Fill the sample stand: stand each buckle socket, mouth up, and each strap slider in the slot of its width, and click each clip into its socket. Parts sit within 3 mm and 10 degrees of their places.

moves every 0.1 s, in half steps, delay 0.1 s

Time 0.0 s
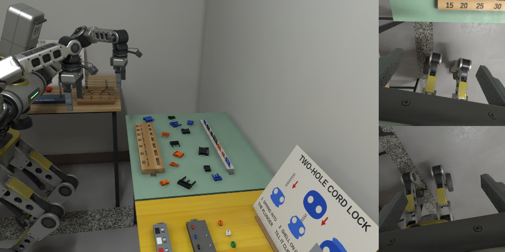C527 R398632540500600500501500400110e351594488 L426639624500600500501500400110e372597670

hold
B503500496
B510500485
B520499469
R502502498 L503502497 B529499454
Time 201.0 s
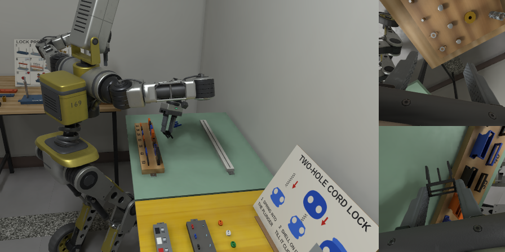C527 R481680586475591468453460422040e518611536 L381647707500600500553500585070e320617677

R458470466543442565500e492524414
R460470469546446559500e487518419
R465474472544454551500
R472484477538464539500
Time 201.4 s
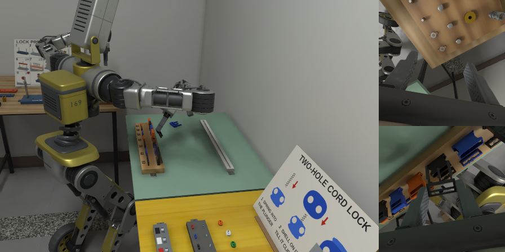C527 R472674579446582481504480402040e515616519 L381647707500600500553500585070e320618677

R483498484527476526500
R490514490517486516500
R495518497
R498514500
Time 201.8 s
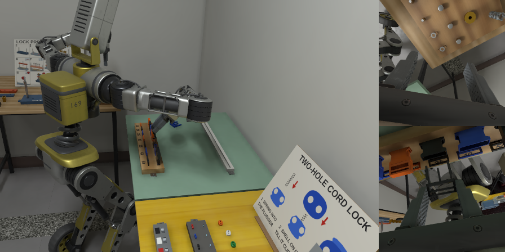C527 R468674576435574485521500402040e514618515 L381647707500600500553500585070e320617677

R500508500
hold
hold
hold
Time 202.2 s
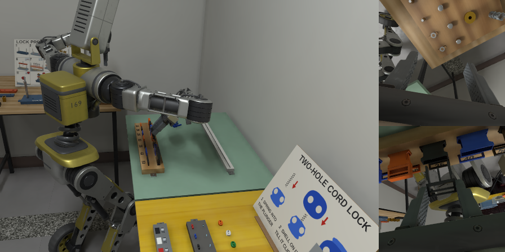C527 R468676576435574485521499402040e514619515 L381647707500600500553500585070e320618677

R500506502
R498510502500498500500
R498512502
R500508500
R500506500
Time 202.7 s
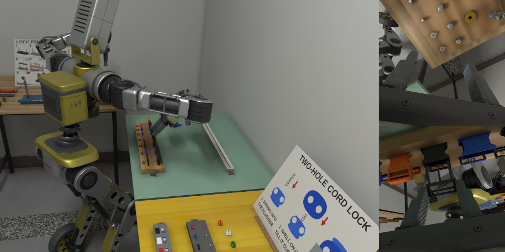C527 R468678577435574485522499403040e514619516 L381647707500600500553500585070e320618677

R500506500
R496504499
R494504499500500502500
R498504500497500514500
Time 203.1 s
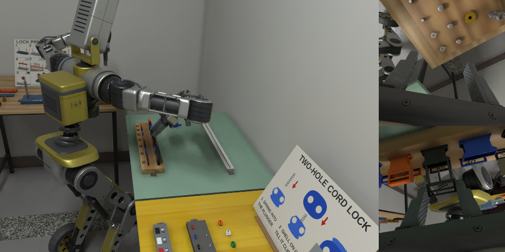C527 R468678577435574485522500403040e514619516 L381647707500600500553500585070e320617677

R504504501495500523500
R508502502493500529500
R510502502492500529500
R510504502492500527500
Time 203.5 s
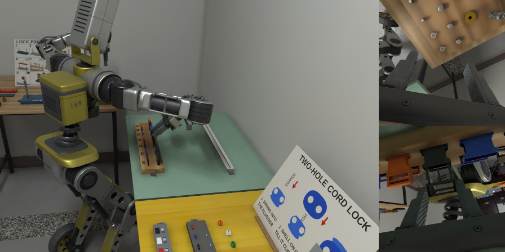C527 R468679577423562482522500403040e515622519 L381647707500600500553500585070e320618677

R510504502495500523500
R506506501497500514500
R502506500
R500504500500500500500
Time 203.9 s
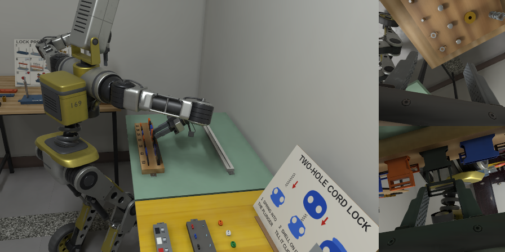C527 R470680577416550480522500403040e516624522 L381647707500600500553500585070e320617677

hold
hold
hold
R500506500e501498504
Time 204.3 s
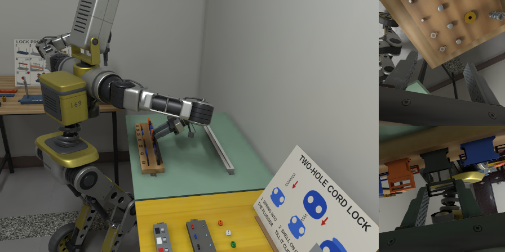C527 R470680577416550480522500403040e516624522 L381647707500600500553500585070e320618677

R500512500e501500504
R500514500e501500504
R500514498
R500514500
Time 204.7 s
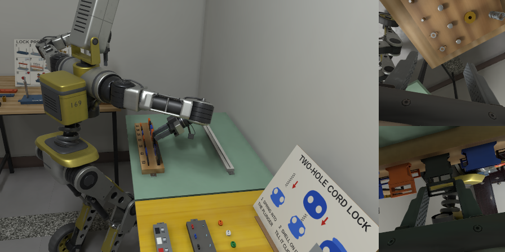C527 R470683577416550480522500403040e516625523 L381647707500600500553500585070e320617677

R500514500
R500514500
R500516500
R500520500
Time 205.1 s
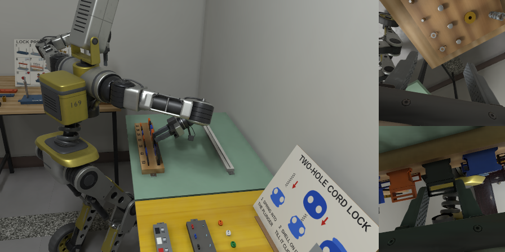C527 R470684577415549481522500403040e516625523 L381647707500600500553500585070e320617677

R498524500
hold
hold
R498512498
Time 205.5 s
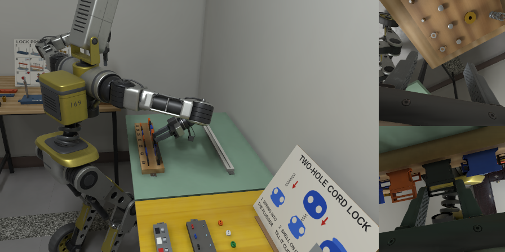C527 R470684577414548480523500403040e516626524 L381647707500600500553500585070e320617677

R498504498501502494510
R498502500501500496508
R498498500
hold
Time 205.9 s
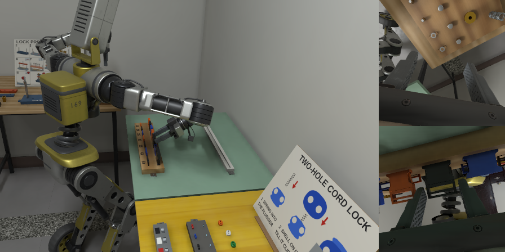C527 R470684577415549480523500403048e516626523 L381647707500600500553500585070e320617677

R502496500
R510488502
R517478506
R523470507500500498500
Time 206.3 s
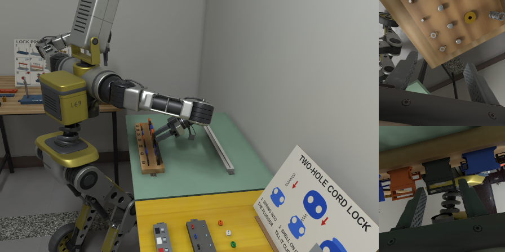C527 R472682578415550480523500403048e516625523 L381647707500600500553500585070e320617677

R526466512501500496500
R521480525507500487500
R511498541515498477500
R506512563523494462500e508480530
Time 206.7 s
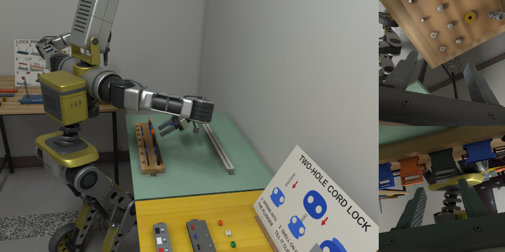C527 R476678583421558483523503403048e516622524 L381647707500600500553500585070e320617677

R508520582530492449510e508474547
R513522597534490438500
R515522608536486432500
R516520612534484430500
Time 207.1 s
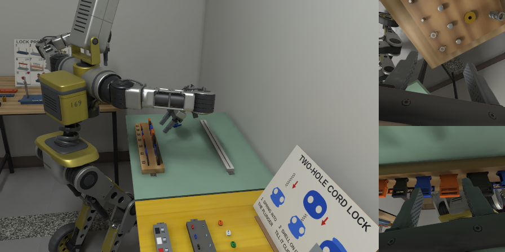C527 R479682602454589495535513407058e518617536 L381647707500600500553500585070e320617677

R518516613533484427500
R518514611531484427500e484462607
R517510606528484428500e472462615
R516508592522488437500
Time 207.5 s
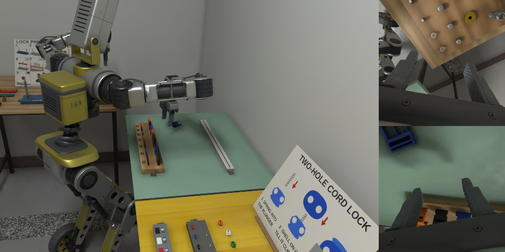C527 R482685626504599513552509415058e515609559 L381647707500600500553500585070e320617677

R514504575518490449500
R511504552510494463500
R507502532505496477500
R503502515503498488500
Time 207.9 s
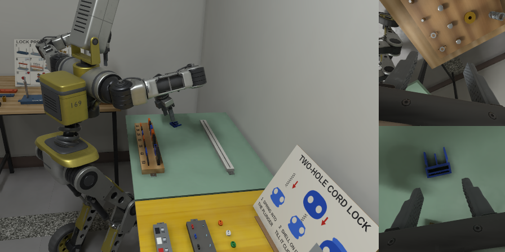C527 R485686638531593522558500419058e509607573 L381647707500600500553500585070e320617677

hold
hold
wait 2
R502506500
R505514503
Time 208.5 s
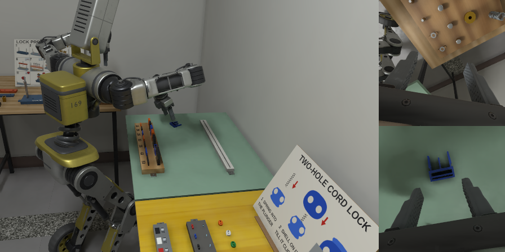C527 R485686638532592523558500419058e509608574 L381647707500600500553500585070e320617677

R511528507500502500500
R514540509
R514544509
R514542509
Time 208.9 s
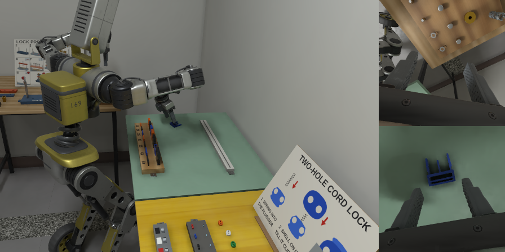C527 R487693640532592522557500418058e509612576 L381647707500600500553500585070e320617677

R511532507
R507520506
R503508503
hold
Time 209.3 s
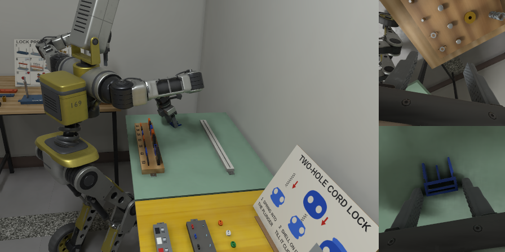C527 R489699641532592522557499418058e508615577 L381647707500600500553500585070e320617677

hold
R500500500502500500460
R500500500502500500460
R500500500500500500460
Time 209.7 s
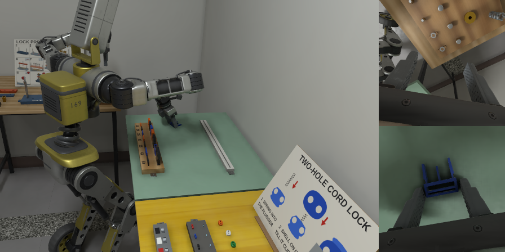C527 R489699641532592523558500418046e509615576 L381647707500600500553500585070e320617677

R500500500500500500490
R500500500500500500490
R500500500500500500490
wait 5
R498486500
R497472497
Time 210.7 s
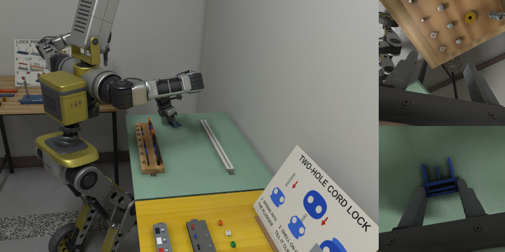C527 R489698641532592523558500418045e509615576 L381647707500600500553500585070e320617677

R494454490499500504500
R493446478496502507500
R489454457494506517500
R484470433492508529500
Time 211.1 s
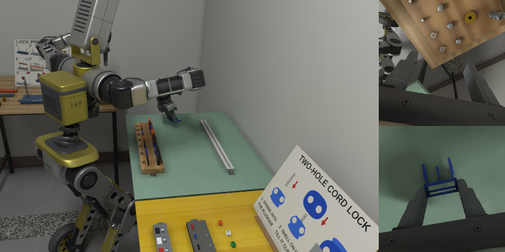C527 R487688638529593522557501418045e511609570 L381647707500600500553500585070e320617677

R481478403486510544500
R475476382482514553500e534498376
R472474369479516557500e523506368
R469472364477516558500e513516359
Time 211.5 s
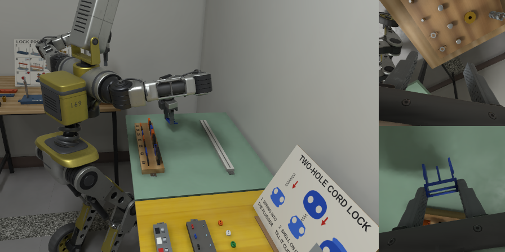C527 R483683617498599511547510413045e517609546 L381647707500600500553500585070e320617677

R469470362474516560500e498520362
R470470360472516559500
R471468362470514559500
R472466367469512557500
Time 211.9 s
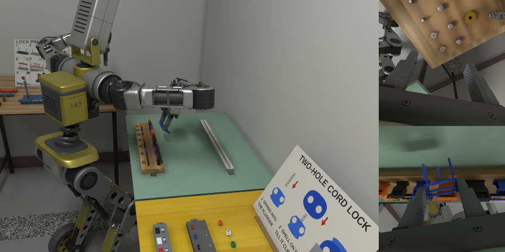C527 R476677588458591497532511406045e514615517 L381647707500600500553500585070e321618677

R477470382471510549500
R481478403475508539500
R487496431481504529500
R493512457488502518500
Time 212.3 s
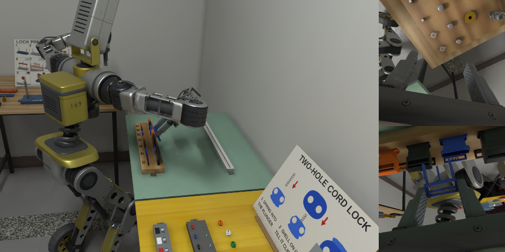C527 R472671565430570486522503403045e507619501 L381647707500600500553500585070e321618677

R498518479492500508500
R499516494
R500510500
hold
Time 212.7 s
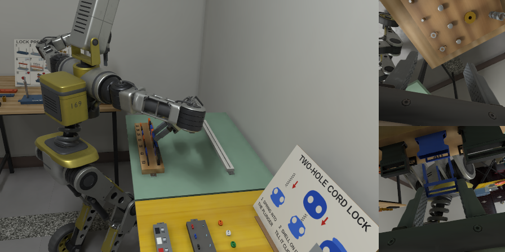C527 R471674561426566483522500402045e507620501 L381647707500600500553500585070e321618677

hold
hold
R500506500
R500512500
R500512500
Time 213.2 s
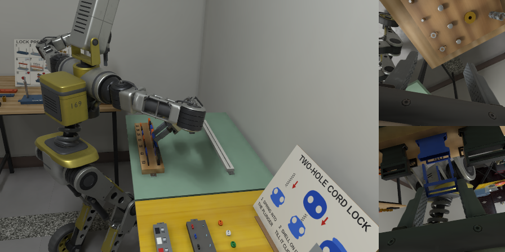C527 R471675561426566483522500402045e507620501 L381647707500600500553500585070e321618677

R500508500
R500506500
R498506500
R496504499
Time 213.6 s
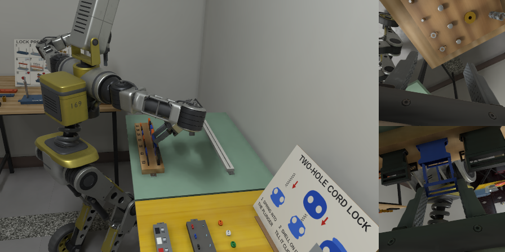C527 R471677561426566483522500402045e507620501 L381647707500600500553500585070e321618677

R494504499500500502500
R498504500497500512500
R504504501495500523500e516496522
R508506502493500529500
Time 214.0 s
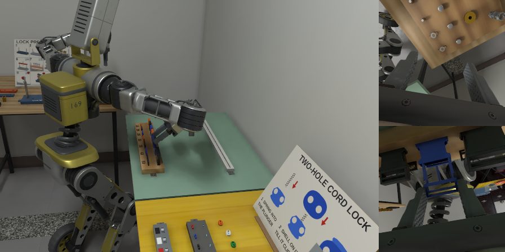C527 R471677561423561483522500402045e509620503 L381647707500600500553500585070e320618677

R512502503494500527500
R512504503494500525500
R509504504495500523500
R506506501497500516500
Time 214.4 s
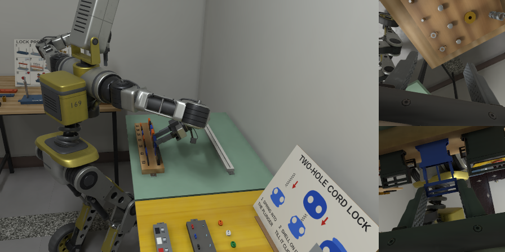C527 R473678562412544480522500402045e512621510 L381647707500600500553500585070e320617677

R502506500
R500504500
R500502500
hold
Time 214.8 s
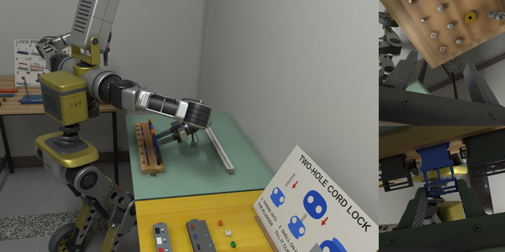C527 R473679562410539480522500402045e512622511 L381647707500600500553500585070e320617677

hold
R500506500
R500512500
R500516500
R500516500
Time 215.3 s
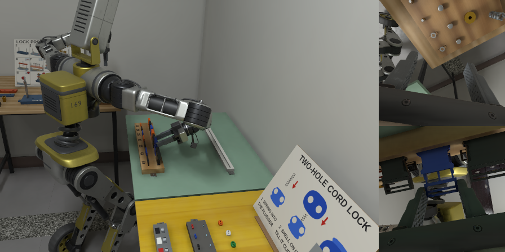C527 R473681562410539480522500402045e513622512 L381647707500600500553500585070e320617677

R500516500
R500514500
R500514500
R500518500
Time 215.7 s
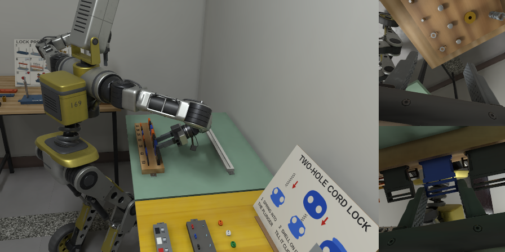C527 R473683562410539480522500402045e513623513 L381647707500600500553500585070e320617677

R500522500
R500524500
hold
R498524500
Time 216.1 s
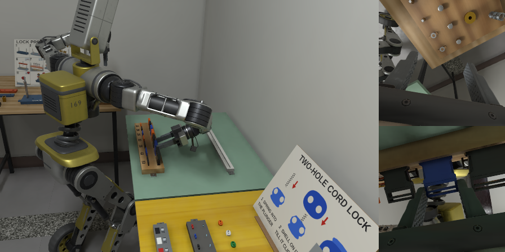C527 R474683562409537479522500403045e513623514 L381647707500600500553500585070e320617677

hold
hold
R500514498
R500506498501502494510
R498504498501500494508
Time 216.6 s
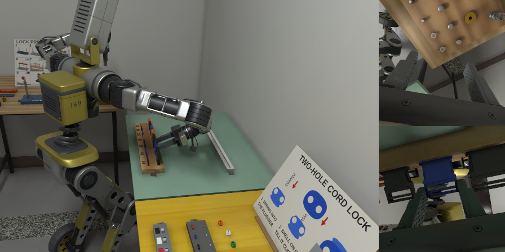C527 R474683562409537480522501402045e513623513 L381647707500600500553500585070e320618677

hold
hold
hold
hold
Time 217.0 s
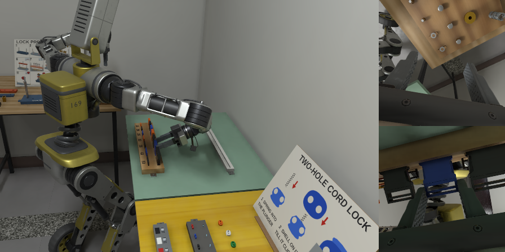C527 R473683562410539480522500403052e513623513 L381647707500600500553500585070e320617677

R502498500
R508490502
R516482503
R525472508
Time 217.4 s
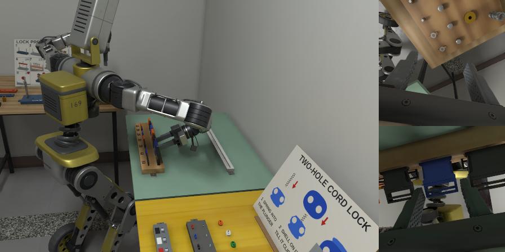C527 R474682562410539480522500403053e513623513 L381647707500600500553500585070e320617677

R530466513
R528470523500502498500
R523478536
R524480557501500496500e518486549
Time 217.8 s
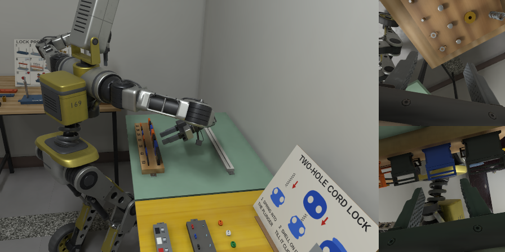C527 R480676565411540481521500402053e514621515 L381647707500600500553500585070e320617677

R532478577502498492516
R537472592502500490500
R537470599502500490500
R535472590502500490500
